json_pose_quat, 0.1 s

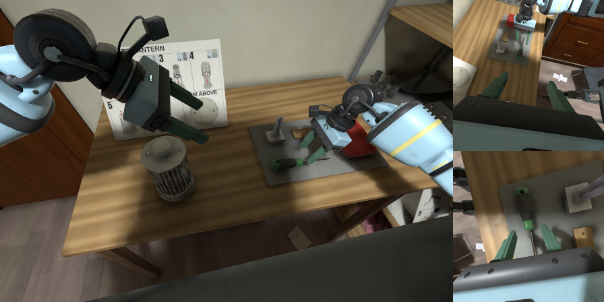R 503 -344 830, 0 38 -93, 100 -2 0, 50. L 456 -22 1075, -1 -71 -71, -100 3 -1, 80. Base. Head -12 52. Camera 171 -16 1339, 60 -13 -79, -21 -98 0
{"right": {"position": [0.503, -0.344, 0.830], "rotation": [0.137, -0.702, -0.685, -0.137], "gripper": 0.050}, "left": {"position": [0.456, -0.022, 1.075], "rotation": [0.271, 0.643, -0.663, 0.270], "gripper": 0.080}, "base": [0.000, 0.000, 0.000], "head": [-0.209, 0.909]}

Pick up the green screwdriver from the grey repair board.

{"right": {"position": [0.501, -0.332, 0.803], "rotation": [0.136, -0.702, -0.685, -0.138]}, "left": {"position": [0.456, -0.021, 1.075]}}
